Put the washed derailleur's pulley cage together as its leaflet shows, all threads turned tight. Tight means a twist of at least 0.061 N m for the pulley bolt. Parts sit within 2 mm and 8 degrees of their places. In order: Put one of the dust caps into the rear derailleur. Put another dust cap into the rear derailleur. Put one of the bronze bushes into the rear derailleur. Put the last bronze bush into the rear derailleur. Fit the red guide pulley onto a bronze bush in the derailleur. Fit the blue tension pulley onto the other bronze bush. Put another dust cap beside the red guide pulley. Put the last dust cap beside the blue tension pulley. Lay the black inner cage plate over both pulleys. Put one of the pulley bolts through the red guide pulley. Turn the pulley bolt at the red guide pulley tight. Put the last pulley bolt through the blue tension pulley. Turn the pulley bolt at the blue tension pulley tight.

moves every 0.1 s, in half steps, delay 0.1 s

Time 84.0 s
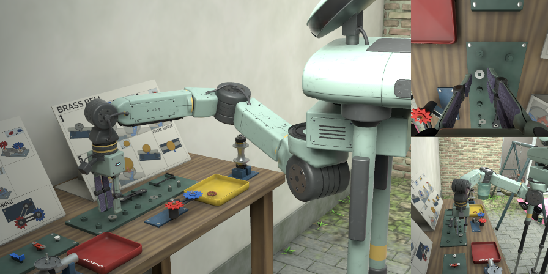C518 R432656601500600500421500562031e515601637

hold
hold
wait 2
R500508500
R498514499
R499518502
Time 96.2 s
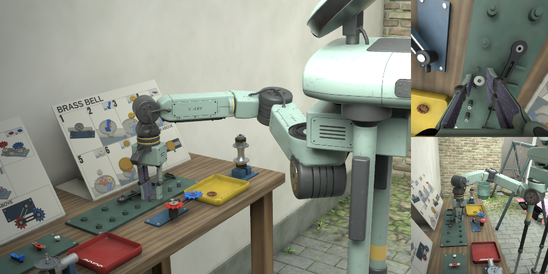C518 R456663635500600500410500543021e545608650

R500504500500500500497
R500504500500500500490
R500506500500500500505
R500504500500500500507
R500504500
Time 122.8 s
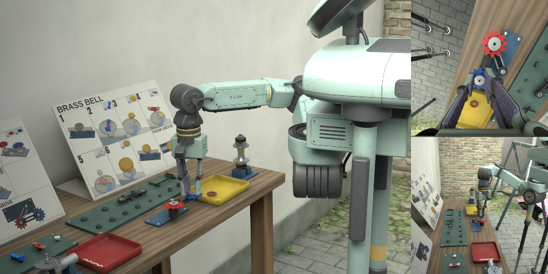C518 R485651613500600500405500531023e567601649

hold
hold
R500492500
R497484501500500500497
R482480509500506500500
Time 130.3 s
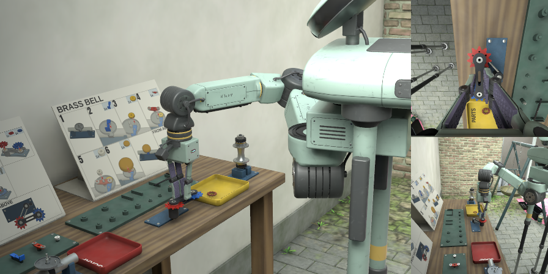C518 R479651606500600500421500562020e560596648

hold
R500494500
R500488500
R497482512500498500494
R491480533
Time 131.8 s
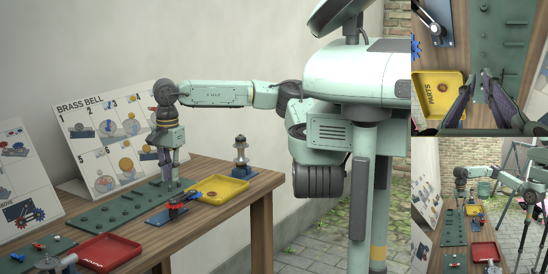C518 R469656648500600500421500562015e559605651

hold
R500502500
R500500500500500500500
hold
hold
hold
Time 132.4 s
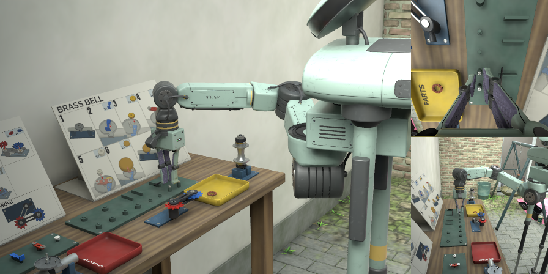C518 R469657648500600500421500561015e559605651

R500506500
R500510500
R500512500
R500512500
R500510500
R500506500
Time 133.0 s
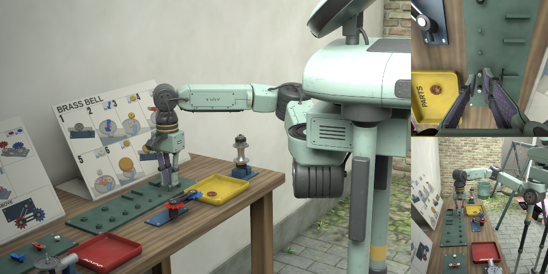C518 R469659648500600500421500561015e559606651

hold
R500502500
R500502500500500500485
hold
hold
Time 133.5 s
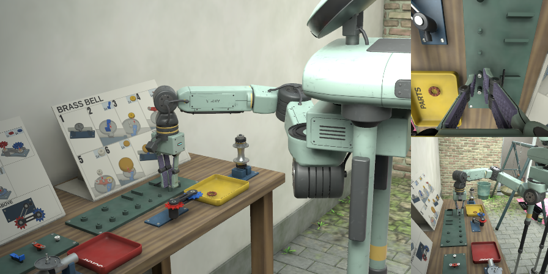C518 R469660648500600500421500562008e559607651

hold
hold
hold
hold
hold
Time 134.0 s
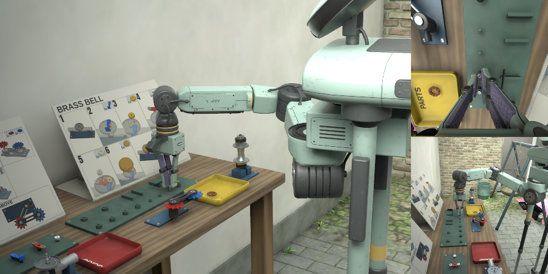C518 R469660648500600500421500561007e559607651

hold
hold
R500494500
R500486500
R500480500
R500476500
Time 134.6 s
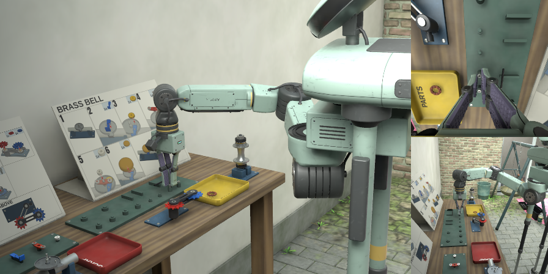C518 R469657648500600500421500562007e559605651

R500462491
R503452475
R506452445
R510464416
R511474399
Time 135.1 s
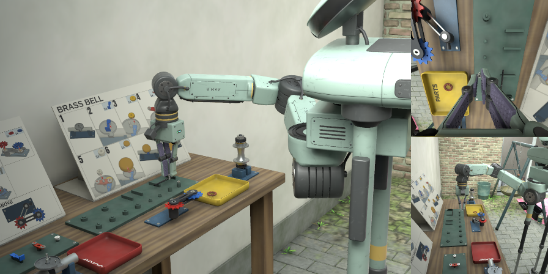C518 R470647638500600500421499561007e559599649

R514484394
R515488392
R513488391
R512490398
R511496406
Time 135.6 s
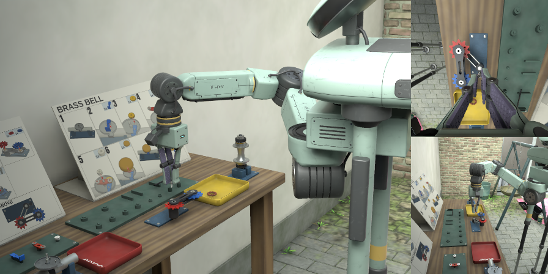C518 R474644609500600501421499561007e555593647

R509508427
R506518450
R504518478
R501510494
R498504499
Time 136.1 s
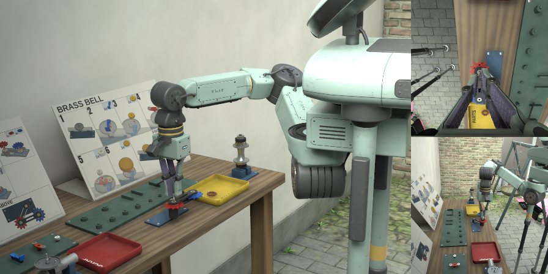C518 R475646600500600500421500561007e552592646

hold
hold
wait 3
R500502500
R500504500
R500506500
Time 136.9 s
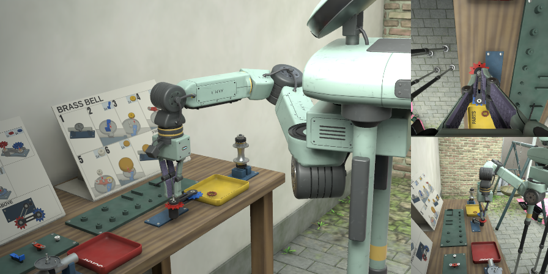C518 R474647600500600500421500561007e552593646

hold
R500504500
hold
hold
hold
R502504501
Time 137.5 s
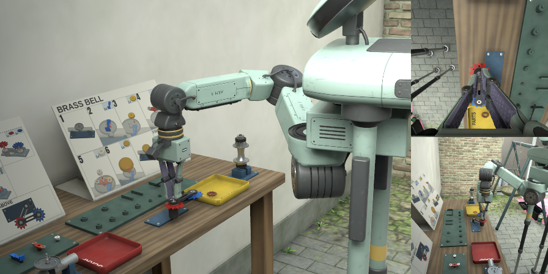C518 R474648600500600500421500561007e552593647

R502506501
R500508500
R500506500500504500500
R501502498500530500500e501498498
R501500498500560500500e498508504
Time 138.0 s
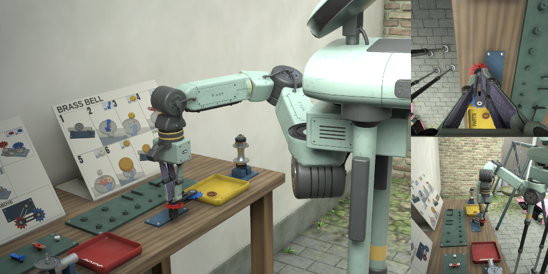C518 R475649600500600500426500567007e552593647

R502500496500590500500e500500500
R503500495500606500500e497502501
R501500494500616500500e497504501
R501500494500620500500e496498498
R499500493500618500500e494502499
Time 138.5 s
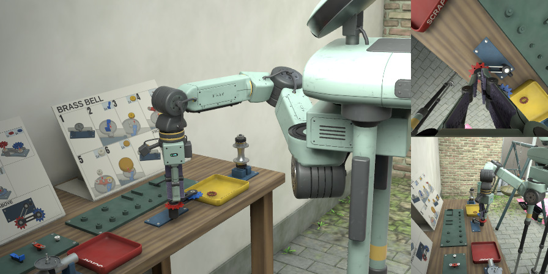C518 R475649598500600500519500598007e551594647

R498500495500618500500e495496497
R496500494500622500500e491504500
R495500496500622500500e492500498
R495500496500618500500e492502498
R495500497500620500500e491504500
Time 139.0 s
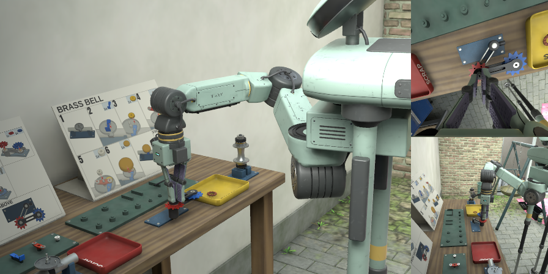C518 R474649597500600500595500531007e550594647

R494500499500618500500e492500498
R494500499500618500500
R494500499500602500500e504468486
R496500500500582500500e496498498
R497500501500546500500
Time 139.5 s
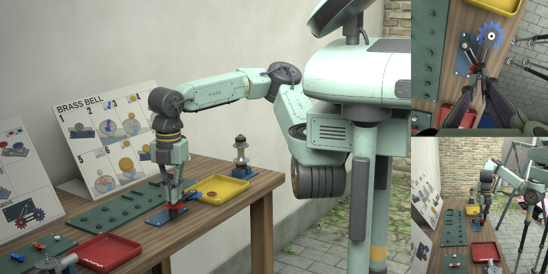C518 R473649597500600500587500451007e549591645

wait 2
R498500499500500500500
hold
R498500499500496500510
R501500498500470500508e495520506
R503500497500438500500
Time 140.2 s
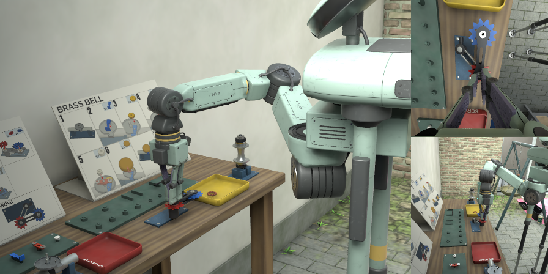C518 R473649597500600500585500447008e548593646

R505502498500406500500
R506500501500386500500
R506500501500376500500e486558516
R505500503500376500500e497526507
R505502503500374500500e503512503
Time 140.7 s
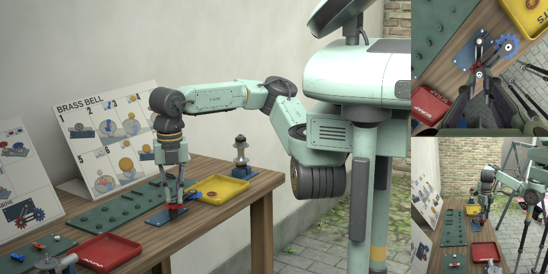C518 R474649597500600500594500534015e546604649

R506500505500376500500e509496500
R505500504498376499500e509496500
R503500508500376500500e507494499
R501500507500374500500e504504502
R499500506500372500500e502502501
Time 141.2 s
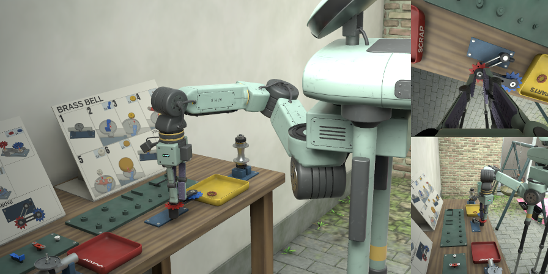C518 R475649599500600500512500599015e548603650

R497500505500376500500e503496499
R497500505500374500500e500502500
R496500505500378500500e500498500
R494500504500374500500e495508502
R494500504500376500500e496496498
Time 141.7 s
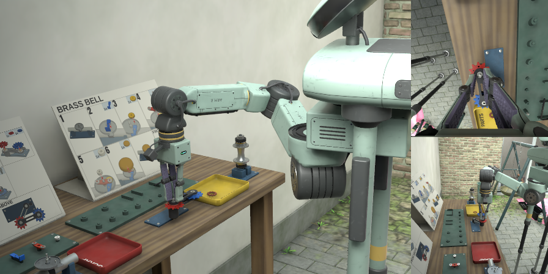C518 R474649600500600500417500556015e548604650

R493500501500374500500e494502499
R493500501500376500500e495494497
R493500497500376500500e491506500
R495500497500376500500e495496497
R495500496500374500500e491506500
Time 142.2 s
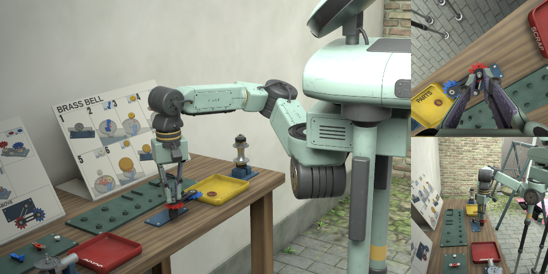C518 R473649600500600500419500442015e547604649

R495500496500374500500e495494497
R496500494500378500500e494500499
R498500495500392500500
R500500496500420500485
R501502498500482500500
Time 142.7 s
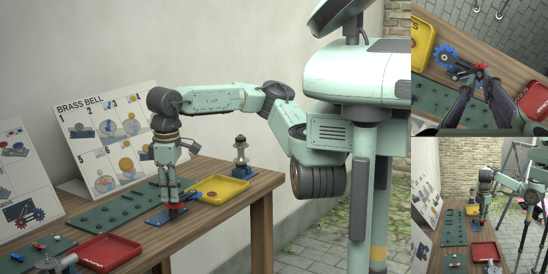C518 R472649599500600500496500400015e544606650

R502500501500542500500
R502500505500590500500
R502500505500614500500e522450490
R505500504500624500500
R505500504500624500500
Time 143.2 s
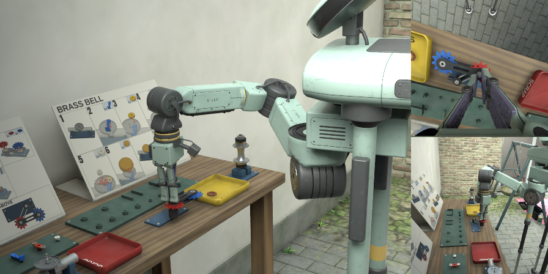C518 R472649600500600500444500417007e548598648

R505500503500626500500e515472492
R506500501500624500500e511484494
R507500499500624500500e506500501
R507500499500626500500e506500501
R506500496498626499500e504504502
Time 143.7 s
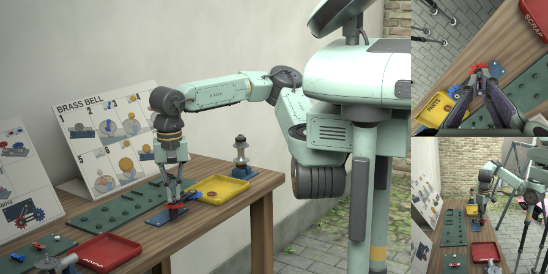C518 R474649601500600501401500513007e551594647

R504500495500626500500e501506503
R503500493500624500500e502498501
R503500493500624500500e499502502
R502500492500624500500e501494498
R499500493500626500500e497502501
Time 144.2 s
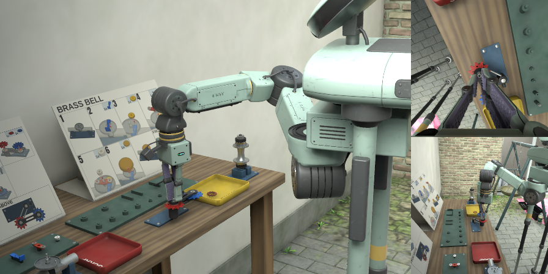C518 R475649599500600500467500594007e552594647

R497500492500626500500e496500500
R496500494502624501500e495504502
R494500493502624501500e492508503
R494500495502626501500e493502501
R493500497500624500500e494500499
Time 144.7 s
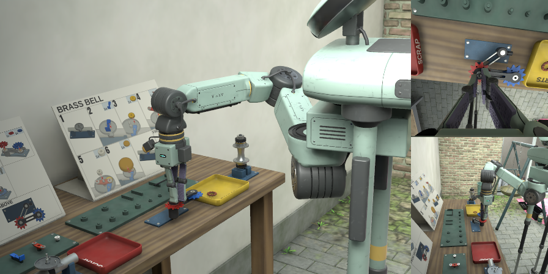C518 R475650598500600500569500572007e550594647

R492500498500628500500e494500499
R492500498500626500500e495496497
R493500501502622501500e502476492
R495500502502606501500e501482494
R495500502500584500500e498498499
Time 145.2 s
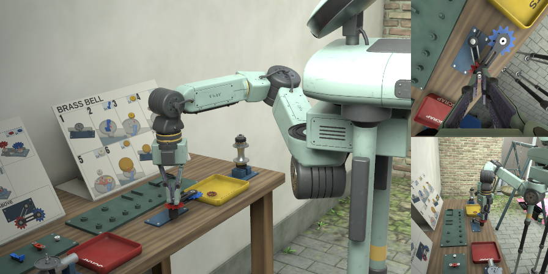C518 R473650597500600500596500471007e549591646

R497500501500550500500
hold
hold
hold
R502498501500470500510
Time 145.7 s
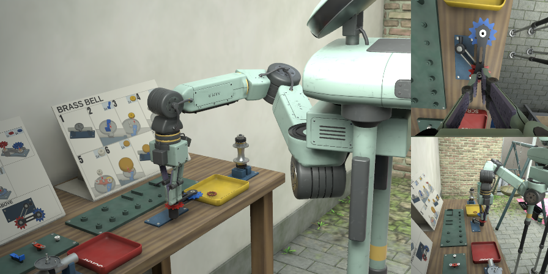C518 R473650597500600500583500444007e549591646

R504498500500436500508e492534512
R504498500500404500500
R506498501500386500500
R507502499500378500500
R506502501500374500500e497528507
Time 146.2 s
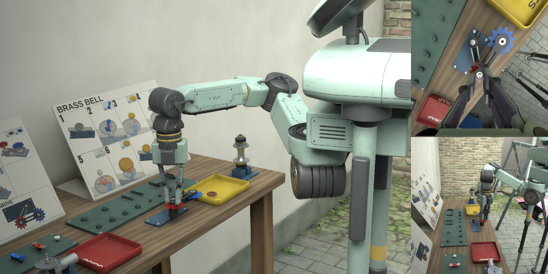C518 R474649597500600500597500523015e547602649

R505500503500376500500
R506498505500374500500e506502501
R504500506500374500500e506500501
R503500508501376498500e508486497
R499500506500376500500e502504501
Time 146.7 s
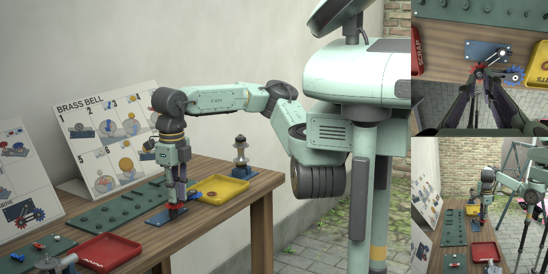C518 R475649598500600500534500594015e548603650

R499500506500374500500e504498500
R497500505500376500500e504496500
R497500505500374500500e503496499
R496500505498376499500e497504501
R494500504500376500500e496504500
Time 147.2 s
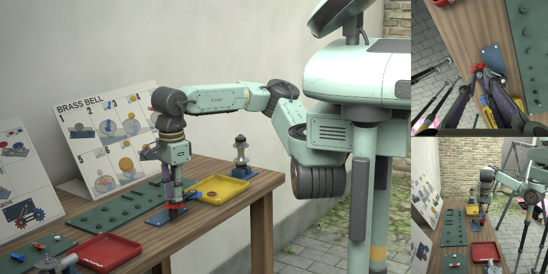C518 R475649600500600500432500573015e548603650

R494502504500374500500e496502500
R493500501500376500500e496500500
R494500499500376500500e494500499
R494500499500376500500e494500499
R495500497500374500500e494500499
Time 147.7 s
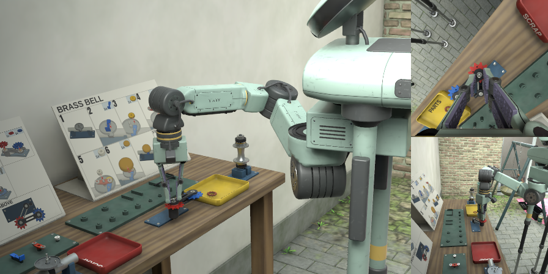C518 R473649600500600500408500460015e547604650

R495500496500376500500e494500499
R496500494500374500500e493496497
R496500494500376500500e495496497
R498500495500394500500
R500500496500420500485
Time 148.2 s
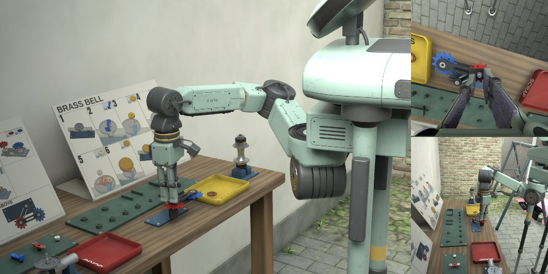C518 R472649599500600500480500402015e545604649

R501500498500480500500
R499500502500542500500
R500500504500590500500e517460492
R502500505500616500500
R504500506500624500500
